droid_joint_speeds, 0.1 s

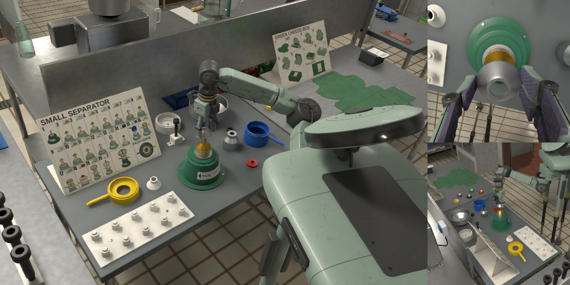R joints 27 109 -70 94 -69 107 36, 668 196 227, 0 0 -100, 61 -79 0, 56. Torso joints 607. Base. Camera -403 522 1130, 72 -25 -65, -26 -96 8

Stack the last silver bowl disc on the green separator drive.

[0.05, -0.12, -0.11, 0.15, -0.10, -0.13, 0.02, 0.55, 0.000, 0.000, 0.000, 0.00]
